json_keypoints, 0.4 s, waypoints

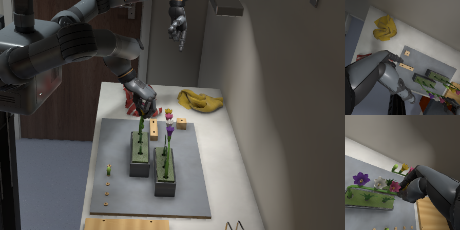R 458 37 246, 0 2 -100, 99 -11 0, 0, tips 17 38 123, 24 49 124, 6 58 124, -14 43 56. L 488 424 388, -11 -85 -52, -26 -48 84, 70, tips 17 12 122, 29 -105 124, 6 -44 75, -13 -41 66. Base. Camera 752 -1475 1092, -11 87 -48, 98 18 9
{"right": {"points": [458.5, 34.2, 366.5, 448.5, 37.8, 246.5, 468.4, 35.7, 246.5], "thumb": [16.8, 38.2, 122.8], "index": [23.7, 49.4, 123.5], "middle": [5.6, 57.6, 124.5], "ring": [-13.6, 42.9, 56.0]}, "left": {"points": [501.1, 525.6, 449.9, 476.1, 402.2, 425.4, 499.7, 445.5, 349.7], "thumb": [16.6, 12.4, 122.0], "index": [28.9, -104.9, 123.9], "middle": [5.6, -44.0, 74.9], "ring": [-13.2, -40.7, 66.1]}, "base": [0.0, 0.0, 0.000]}

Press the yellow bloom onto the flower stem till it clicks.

{"right": {"points": [457.5, 33.8, 364.8, 447.6, 37.3, 244.9, 467.4, 35.2, 244.8], "thumb": [16.9, 46.8, 120.0], "index": [23.6, 49.5, 123.9], "middle": [5.6, 47.5, 120.0], "ring": [-13.5, 42.9, 56.0]}, "left": {"points": [501.0, 525.5, 450.0, 475.9, 402.1, 425.6, 499.6, 445.5, 349.7], "thumb": [16.7, 12.1, 122.2], "index": [28.8, -104.6, 123.9], "middle": [5.6, -44.1, 74.3], "ring": [-13.2, -40.6, 66.2]}, "base": [-0.1, 0.0, 0.000]}
